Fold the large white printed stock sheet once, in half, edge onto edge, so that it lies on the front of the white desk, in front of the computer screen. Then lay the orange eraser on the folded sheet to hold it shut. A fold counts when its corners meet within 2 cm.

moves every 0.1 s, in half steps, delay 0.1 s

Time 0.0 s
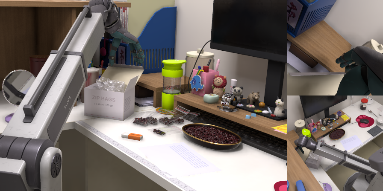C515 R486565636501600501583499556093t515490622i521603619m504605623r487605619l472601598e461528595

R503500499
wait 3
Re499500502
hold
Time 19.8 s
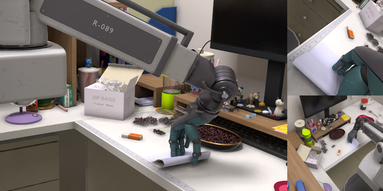C515 R533605505505599489439512578055t515512622i521582623m504582622r487582619l472584606e527542487

R506502496489500494500t501510498i499498500m500494500r500494500l500494501
R505500498490500492500t500510499m500494500
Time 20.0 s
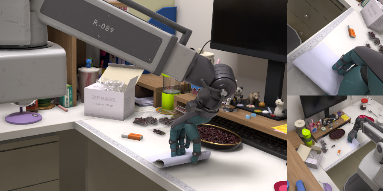C515 R533605505507599486439515578053t515514622i521583623m504580622r487581619l472582606e527542487

R505500498490500492500t500506499r500496500
R503498497490500492500t500501500i500499500r500497500l500498501
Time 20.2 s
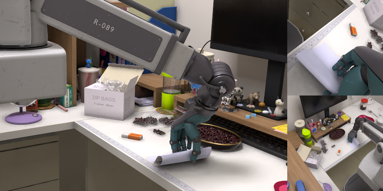C515 R533605504510598483440520577043t515521621i521581623m504576622r487577619l472578607e526541488

R503498497488500492500t500498500m500499500
R503498497490500492500t500498501m500499501r500497500l500498500
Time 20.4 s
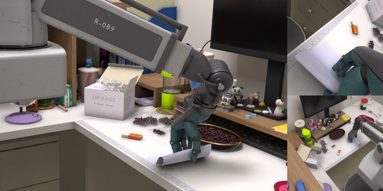C515 R534604504513597479441524577042t515521621i521581623m504575622r487575619l472577607e525540489

R503498497493500495500i500499500m500498501r500497500l501497500
hold
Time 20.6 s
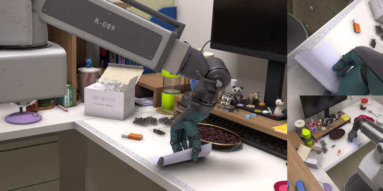C515 R534604503515596476441529576043t515519621i521581623m504574623r487573619l472575607e523539491

R503500499498500499500i500498500m500498500r500498500l500498500
Rm500498500r500498500l500498500
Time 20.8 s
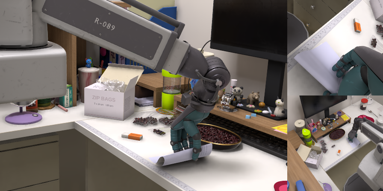C515 R534604503516596475441529576043t515519622i521580623m504573623r487572619l473574607e523539491

hold
Rt500501500
Ri500499500m500499500r500499500l500499500
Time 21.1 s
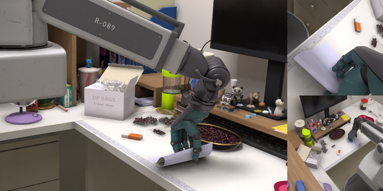C515 R534604503516595475441530575041t515519622i521579623m504572623r488571619l473573607e523539491

R502502501
R502506501
Rt500499500i500501500m500501500r500501500l500501500
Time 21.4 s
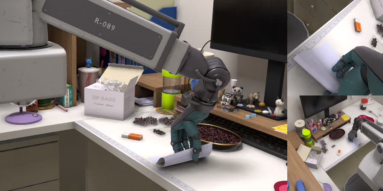C515 R534604503516596475441529576040t515520622i521578623m504571623r488570619l472572607e523539491

R503504497t500493501i500506500m500509501r500510501l499509499
R506504496t500485501i500513500m500519501r500519501l500514498
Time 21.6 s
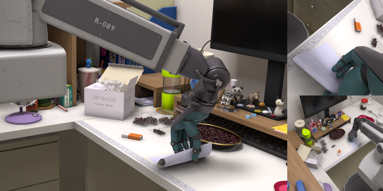C515 R534604503515596475441529576041t515519622i521578623m504572623r488571619l472573607e523539491

R506502496t500483500i501513499m500521500r500522500l500517496
R506504496i501514498m500521499l500514496
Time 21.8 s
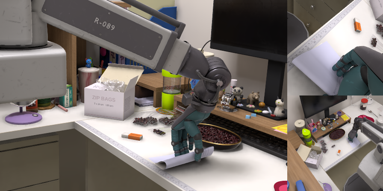C515 R535604502515596475441529576057t515509623i521584623m504579623r487584620l472583606e524539491

R506506496i501511498m500519499
R506504496i500508498m500518499
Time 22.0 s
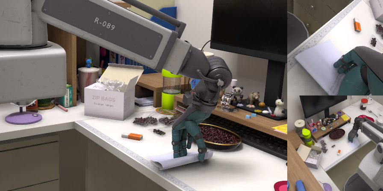C515 R535604502515596476441529576072t515502622i521592622m504585622r487593620l472592603e524538490

R506504496m500518499
R506504496i500499500m500516499
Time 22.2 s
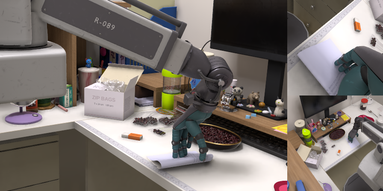C515 R535603502515596476441529576078t515501622i521598621m504591622r487594620l472594602e524538490

R506504496i500496501
Rm500512500
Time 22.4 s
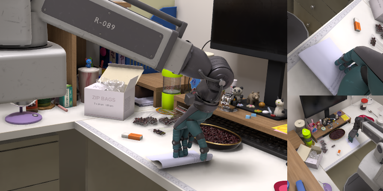C515 R536603501515596476441528576080t515501622i521597621m504596622r487595620l472594602e525538489

R503506499
Rm499508500
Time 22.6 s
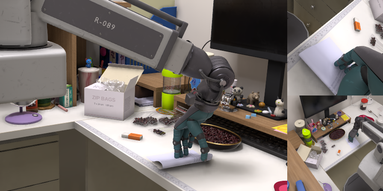C515 R536603501515596476441528576080t515501622i521594622m504597622r487595620l472594602e525538489

Rm499507500
hold
R502506501496498499500t500503500i500499500m500498501r500498500l500498501
R502504501495498496500t500506500i500496501m500492501r500494500l500495502
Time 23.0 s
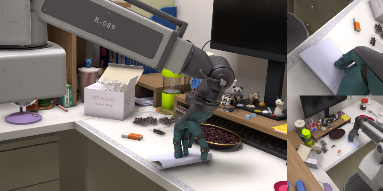C515 R536603501515596476441528576080t515501622i521594622m504597622r487595620l472594602e525538489

R499504502491500495500t500510500i500493501m500488501r500491500l501492503
R499504504491500495500t500511500i500490501m500487500r500490500l501491503
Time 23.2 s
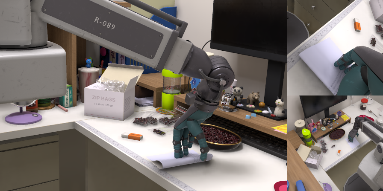C515 R536603501516596476441529575076t515504622i521593622m504595622r487592620l472592603e525538489

R498502506491500495500i500489500m500489500r500489500l500490503
R495502507491500495500t500506500i500489500m500490500r500490500l500496501
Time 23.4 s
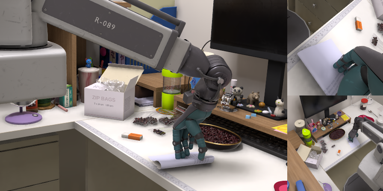C515 R536603501518594472442533574058t515512622i521585623m504584623r488584620l473584606e523538491

R495500507493500495500t500504500i500495500m500495500r500496500l500495501
R497500508495500496500t500505500i500496500m500496500r500497500
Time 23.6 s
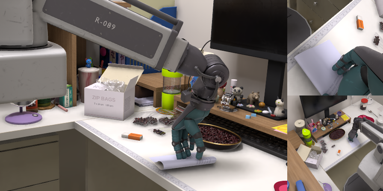C515 R535603502520593470442536573048t515515622i521578623m504578623r488578620l472581607e521537493

R497502508497500497500t500499500i500497500r500496500l500494501
R498504506t500496500i500499500m500499500r500499500l500501500
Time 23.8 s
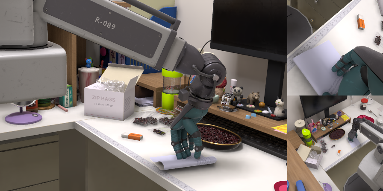C515 R535603503521592468443538573044t515518622i521577623m504576623r488577620l472578607e520537494

R499504504498500499500t500499500i500499500l500501500
R498502506r500501500l500501500
